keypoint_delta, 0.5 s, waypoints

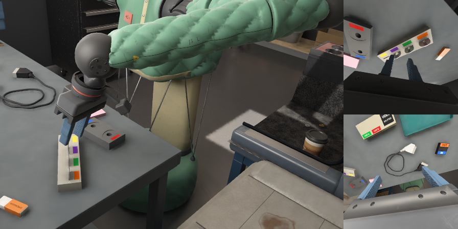R -473 264 893, 0 100 0, -68 0 73, 110. L -187 424 596, -32 95 5, -43 -10 -90, 36. Camera 503, 5 50 86, 100 -9 0

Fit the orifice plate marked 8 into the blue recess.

R500500500499500500499500500 L531521502495487462435480473
